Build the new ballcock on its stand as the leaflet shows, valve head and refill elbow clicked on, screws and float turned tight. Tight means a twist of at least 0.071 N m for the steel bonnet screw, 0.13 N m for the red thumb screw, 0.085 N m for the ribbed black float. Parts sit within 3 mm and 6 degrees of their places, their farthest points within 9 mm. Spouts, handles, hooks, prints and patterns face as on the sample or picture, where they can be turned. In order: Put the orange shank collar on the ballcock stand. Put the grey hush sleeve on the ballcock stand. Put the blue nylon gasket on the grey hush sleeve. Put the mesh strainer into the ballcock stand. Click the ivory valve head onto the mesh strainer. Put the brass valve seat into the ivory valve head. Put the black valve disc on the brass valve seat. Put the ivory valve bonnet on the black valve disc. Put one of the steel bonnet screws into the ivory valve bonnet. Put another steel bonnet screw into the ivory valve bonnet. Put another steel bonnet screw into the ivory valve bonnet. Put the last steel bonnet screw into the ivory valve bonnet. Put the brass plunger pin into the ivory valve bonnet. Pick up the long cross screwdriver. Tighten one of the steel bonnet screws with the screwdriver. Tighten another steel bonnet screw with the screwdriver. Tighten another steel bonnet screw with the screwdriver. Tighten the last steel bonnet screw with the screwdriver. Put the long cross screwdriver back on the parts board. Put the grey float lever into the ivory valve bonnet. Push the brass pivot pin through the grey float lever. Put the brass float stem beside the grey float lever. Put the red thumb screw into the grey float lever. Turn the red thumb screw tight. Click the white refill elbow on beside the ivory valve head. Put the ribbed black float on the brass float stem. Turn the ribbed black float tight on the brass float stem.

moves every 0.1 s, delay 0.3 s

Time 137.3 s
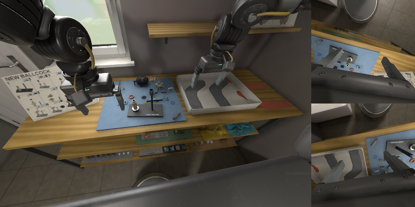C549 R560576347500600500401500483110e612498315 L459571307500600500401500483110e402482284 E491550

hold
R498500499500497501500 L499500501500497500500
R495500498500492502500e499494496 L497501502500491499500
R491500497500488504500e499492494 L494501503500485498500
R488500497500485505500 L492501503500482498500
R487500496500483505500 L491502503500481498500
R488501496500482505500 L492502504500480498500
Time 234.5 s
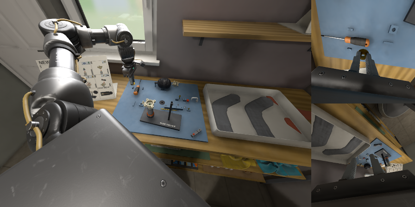C549 R628576289462583540428500431038e647521198 L463612397500600501479501402016e415532363 E541550

L531484451e520476501
L532486450499501500500
L531488451499501500500
L531493450499502500500
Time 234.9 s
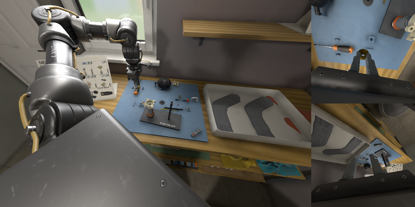C549 R628576289462583540428500431038e647521198 L477604375499600501477501403016e421520363 E541550

L529498453
L522505464e532489504
L514511478e523496504
L507510489
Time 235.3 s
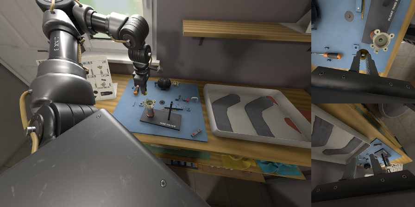C549 R628575289462583540428500431038e647521198 L488599358499600502476501403016e430514364 E541550

L502505496499501499500
hold
L500500499
L501500499
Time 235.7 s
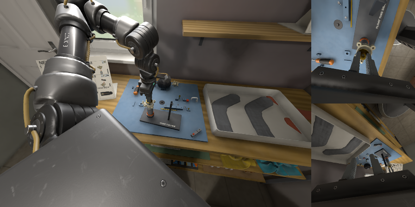C549 R628576289462583541427500431038e646521198 L494602348499600501475501403016e441512365 E541550

hold
hold
hold
hold
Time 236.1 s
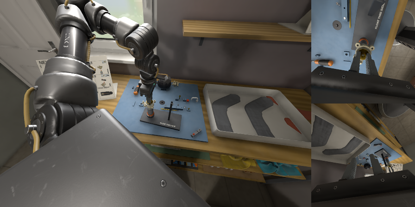C549 R628576289462583541427500431038e647521198 L495603347500600500474500403016e441512366 E541550

L500501500
L500503500
L500505499499500501500
L500506499
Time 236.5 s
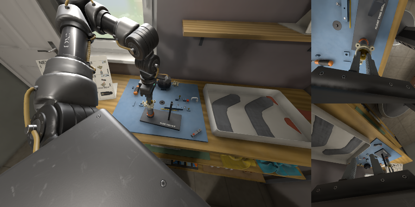C549 R628576289462583540427500431038e647521198 L495603347500600500474500403016e441512366 E541550

L499506500
L499506500
L500505500
L500504500
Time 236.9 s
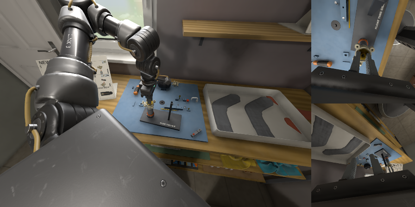C549 R628576289462583540427500431038e646521198 L495605347499600499474499403016e442514366 E541550

hold
L500500500
hold
hold
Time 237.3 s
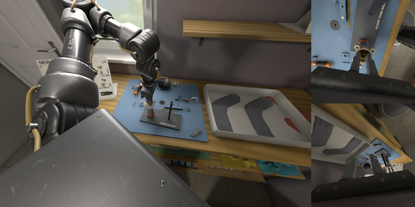C549 R628576289462583541427500431038e647521198 L495607347499600499474499403016e442515367 E541550

hold
hold
hold
L500500500500500500510
L500500500500500500503
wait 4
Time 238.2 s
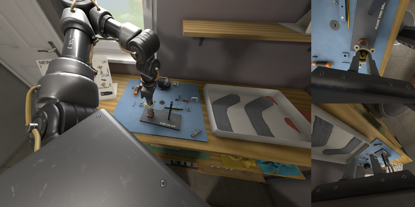C549 R628576289462583541427500431038e647521198 L495607347499600499474499403020e442515367 E541550

L500500500500500500496
hold
hold
hold
hold
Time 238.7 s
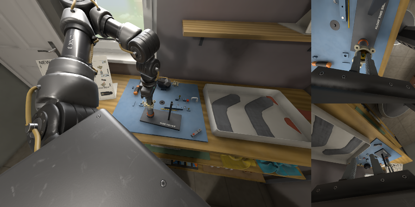C549 R628576289462583541427500431038e647521198 L495607347499600499474499403014e442515367 E541550

hold
L500493500500500500510
L501486502
L508485514501499499500
L516491527501498499500
L522503536500498500500
L524515541500498500500e520509506
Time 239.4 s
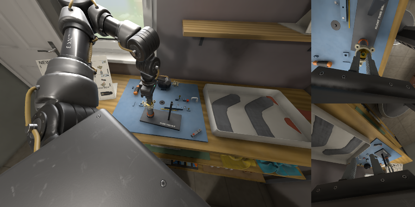C549 R628576289462583540427500431038e647521198 L495604347499600499474499403024e441513366 E541550

L522528538500497500500
L520536533501497499500
L516542527501497499500
L514544524
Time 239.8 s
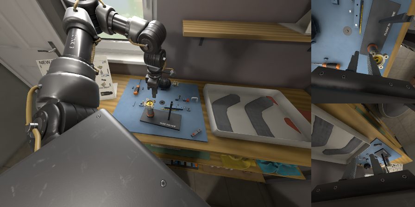C549 R628576289462583541427500431038e647521198 L503604360499600499477499403024e446515367 E541550

L511541520501498500500
L509534516501498499500
L506520508
L502508503
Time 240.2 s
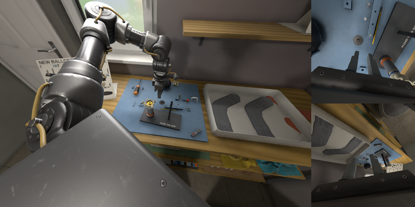C549 R628575289462583541427500431038e647521198 L510620373500600499481499402024e455525371 E541550

hold
hold
hold
hold
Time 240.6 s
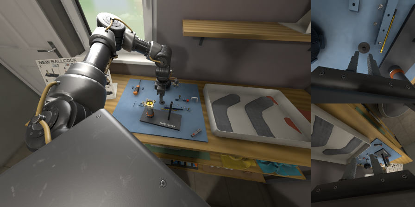C549 R628575289462583540427500431038e646521198 L512630377501600500482500402024e458531373 E541550

L503507499
L506515498500500501500
L506518498
L504516499
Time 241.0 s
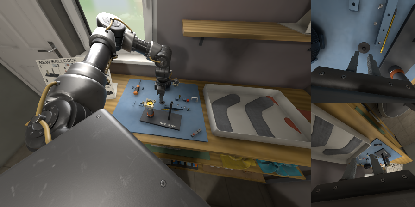C549 R628575289462583540427500431038e646521198 L512630377501600500482500402024e458531373 E541550

L501512500
L499509500
L499505500
hold
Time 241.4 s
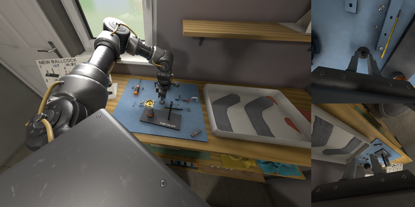C549 R628576289462583540427500431038e646521198 L514637376500600500482500402024e462536373 E541550

hold
hold
hold
L500500500500500500496
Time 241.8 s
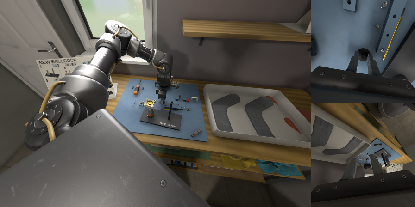C549 R628575289462583541427500431038e647521198 L514639376500600500482500402024e463537374 E541550

hold
hold
L500500499500500500496
hold
L500499500500500500496
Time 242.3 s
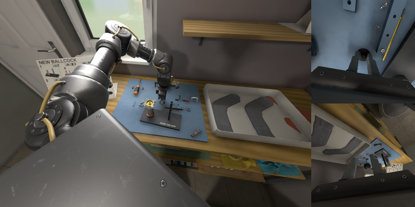C549 R628575289462583540427500431038e647521198 L514639376500600500482500402020e463537374 E541550

hold
L500500500500500500497
hold
hold
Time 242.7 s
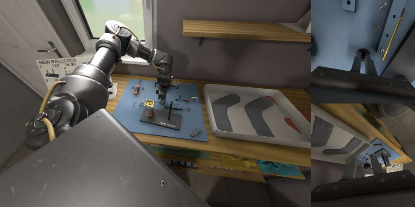C549 R628575289462583541427500431038e647521198 L514639376500600500482500402012e463537374 E541550

L500500500500500500497
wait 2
L499490500
L499478499
L497468496
L494463490500501500500
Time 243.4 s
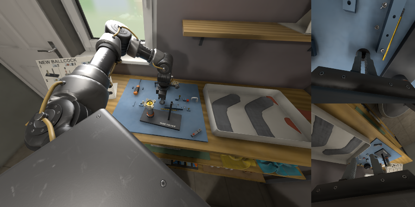C549 R628575289462583540427500431038e647521198 L514638376500600500482500402011e463537374 E541550

L491458486500502500500
L488454482499502500500
L485453479499502500500
L483456476500503500500e479471490
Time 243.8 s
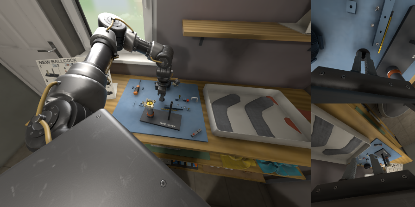C549 R628575289462583540428500431038e646521198 L513625374500600501481500402011e457527372 E541550

L481460471
L478467466499502501500
L475481462499502501500
L475495462499503501500
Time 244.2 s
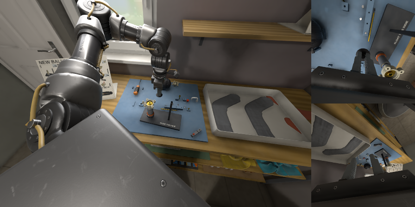C549 R628576289461583540428500431038e647521198 L508608366501600500478500402011e450519369 E541550

L480507472
L488512483
L495511492499500500500
hold
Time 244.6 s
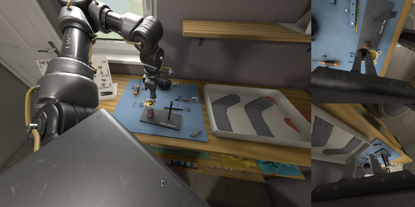C549 R628576289461583540428500431038e647521198 L497600350500600500475500403011e441514366 E541550

L500502498
hold
hold
hold
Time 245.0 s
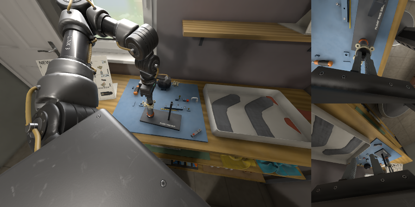C549 R628576289462583540427500431038e646521198 L495603347500600500475500403011e440516367 E541550

hold
L499501500
L499503500
L499504500
L500503500
L500502500
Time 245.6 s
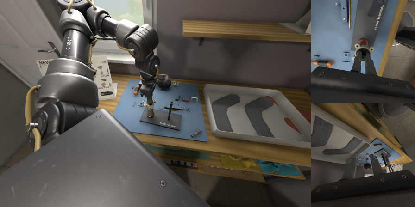C549 R628576289462583540427500431038e647521198 L495604347500600499475499403011e440516367 E541550

L500503500
L500503500e500499500
L500502500
L500500500
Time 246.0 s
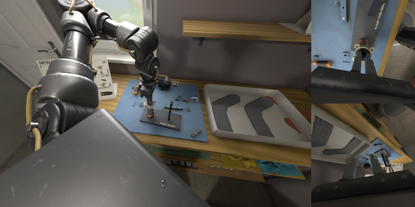C549 R628576289462583540427500431038e647521198 L495605347500600499475499403011e440517367 E541550

hold
hold
hold
hold
hold
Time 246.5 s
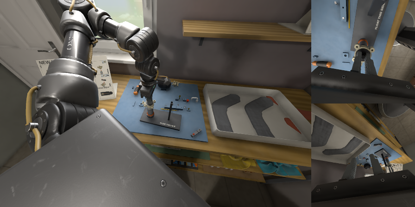C549 R628576289462583540427500431038e647521198 L495605347500600499475499403011e441516367 E541550

L500500500500500500507
hold
hold
hold
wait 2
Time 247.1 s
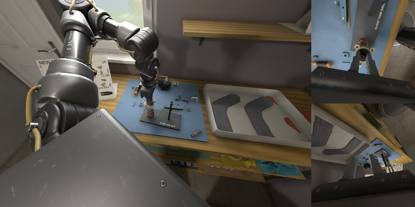C549 R628576289462583540428500431038e647521198 L495605347500600499475499403018e441516367 E541550

L499492500
L500485500500499500500
L503483500499494499500e495484493
L506484501498488498500e495485493
L508487502497483498500e495492496
L509491502497481497500e496497497
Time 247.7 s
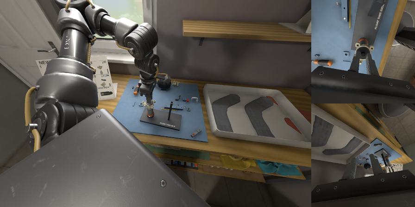C549 R628576289462583540428500431038e647521198 L495602347500600499476499403018e440515366 E541550

L510493503496481497500e496499498
L510493503496481498500e497501500
L510492502496481498500e498501500
L510492502496481498500
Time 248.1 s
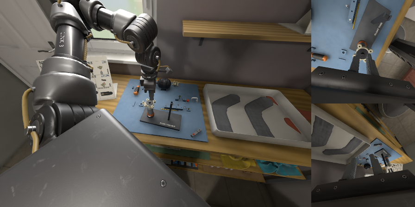C549 R628576289462583540427500431038e647521198 L498597348504600496500496400018e438511364 E541550

L510492503496481498500
L509493502496481499500
L509493502495481499500
L510493502495481499500
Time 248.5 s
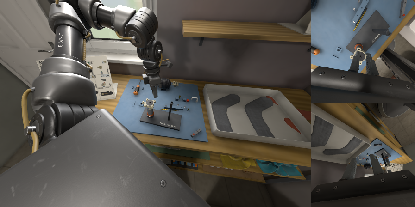C549 R628576289462583541427500431038e647521198 L503593349510599491530489405018e436511364 E541550

L510492503495481498500
L510492503495481499500
L509492502494481499500
L510493502494481500500
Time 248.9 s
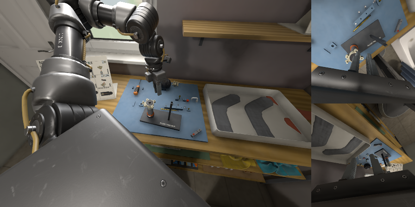C549 R628576289462583540427500431038e647521198 L506591350513598488551483416018e436511364 E541550

L510492502494482500500
L510492502494482500500
L509492502493481500500
L509493503493482500500
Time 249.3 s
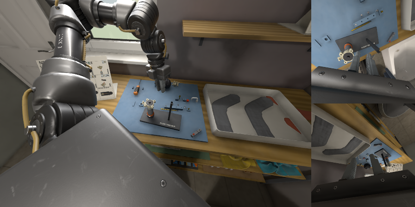C549 R628576289462583540427500431038e647521198 L511588351518597484572476435018e436512364 E541550

L509492503493482500500
L510492502493482500500
L510492502493481501500
L510492502492482501500
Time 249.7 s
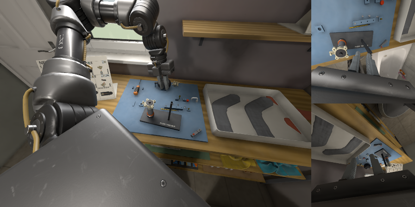C549 R628576289462583541427500431038e647521198 L514584352522595480586471458018e436513365 E541550

L510492502492482501500
L510492503492482501500
L509492503492482502500
L509492502492483502500e502498500
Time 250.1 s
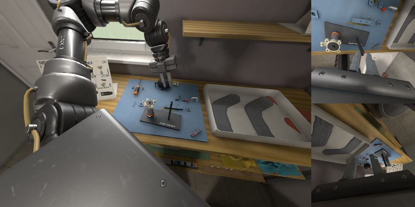C549 R628576289462583541427500431038e647521198 L519581353528593476594469489018e437514365 E541550

L510492502492483502500e502498500
L510492502491483502500e502500500
L509493502490482502500
L509492503491483502500
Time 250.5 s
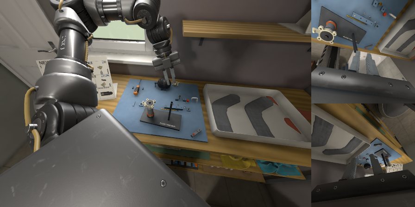C549 R628576289462583540427500431038e647521198 L522578354531591473595471513018e437514366 E541550

L510492503491483502500
L510492502490483503500
L510492502490483503500
L510492502490484503500
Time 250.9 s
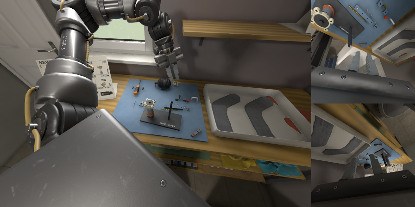C549 R628576289462583540427500431038e647521198 L526574355536588470589478540018e438515366 E541550

L509492503490484503500
L509492502490484503500
L508493502491486503500
L506495501493490502500
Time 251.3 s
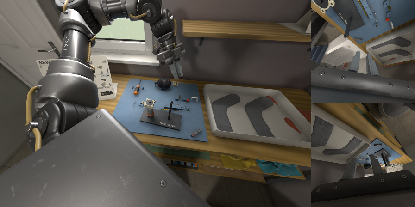C549 R628576289462583541427500431038e646521198 L530571356539585466578489562018e440516367 E541550

L504497501496494501500
hold
hold
hold
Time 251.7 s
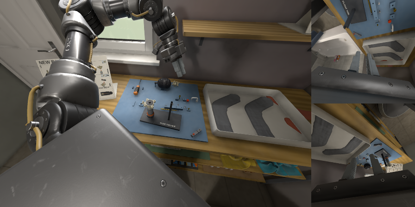C549 R628576289462583540427500431038e647521198 L534568357543583464565500576018e441517367 E541550

B500500503
B500500511
B500500523
L498500501 B500500536
R498499502 B500500547
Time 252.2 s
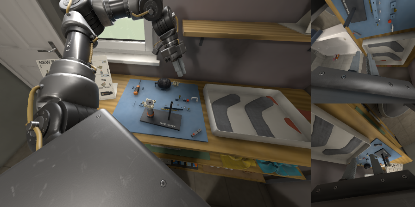C549 R628576289462583541427500431038e646521198 L534568357543583464565500576018e441517368 E541550

L497500501 B500500557
B500500564
R499500501 B500500571
B500500575
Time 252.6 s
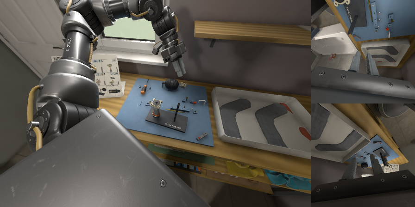C549 R628576290461583541428500431038e647521202 L533568357543583464565500576018e438517366 E541550

L499499500 B500500579
B500500579
B500500577
B500500574
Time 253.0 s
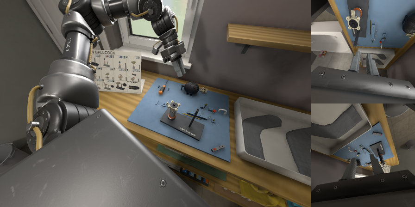C549 R627576290461583540428500431038e646521198 L533568357543583464565500576018e441517368 E541550

B500500570
B500500562
B500500554
L501500499 B500500544
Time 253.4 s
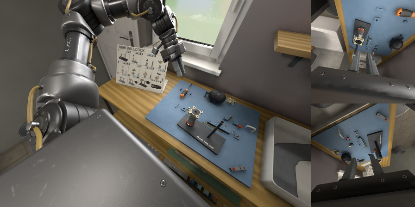C549 R628576290462583540428500431038e647521198 L533568357543583463565500576018e441517367 E541550

R501500498 B500500532
L502500499 B500500520
hold
R501500498 L502500499
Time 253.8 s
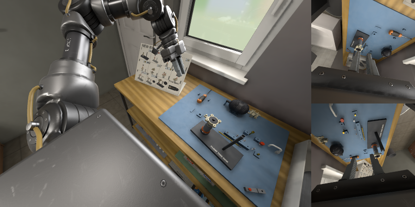C549 R628575290462583540428500431038e647521199 L533568357543582463565500576018e440517367 E541550

hold
hold
hold
hold
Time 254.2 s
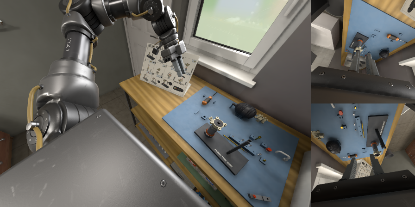C549 R628576289462583540427500431038e647521198 L534568357543583464565500576018e441517367 E541550

E492500
E471500
E438500
E405500
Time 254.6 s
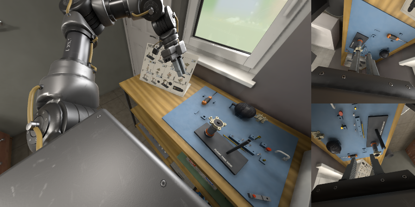C549 R628576289462583540428500431038e647521198 L534568357543583464565500576018e441517367 E541550

E378500
E363500
E361500
E376500
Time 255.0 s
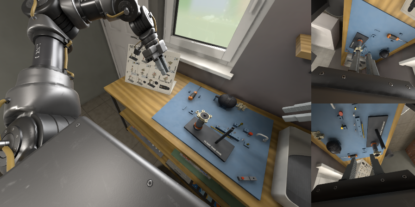C549 R614576314454583532443500418038e651521228 L508568361549583473548500588018e415517352 E529550

E403500
E440500
hold
hold
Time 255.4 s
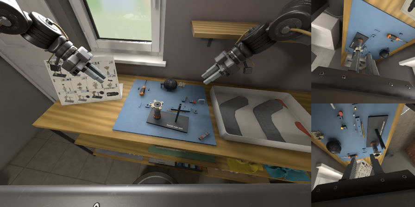C549 R553576361444583502497500400038e631521309 L438568343556583504492500600018e365517285 E496550

hold
hold
hold
hold
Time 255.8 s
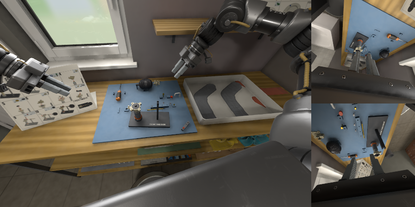C549 R526576368445583490517500402038e613521333 L417568327554583516472500596018e358517256 E484550

R499509504504497498497
R497519509508493496500
R495528513511490494500
R495531515513489493500
R495533516514488493500
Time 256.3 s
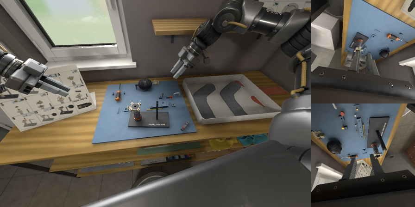C549 R525579370448585492522505403035e610522335 L417568327554583516472500596018e357517256 E484550

R495533516514488493500
R494532517513488492500
R494531517513488492500e476502511
R493531518513487491500
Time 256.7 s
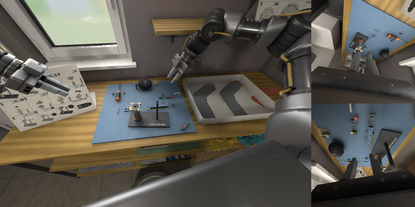C549 R523593377457590501540520410035e603524340 L417568327554583516472500596018e358517256 E484550

R493531519512487491500
R493530520512487490500
R493528521511487490500
R492527522511487490500
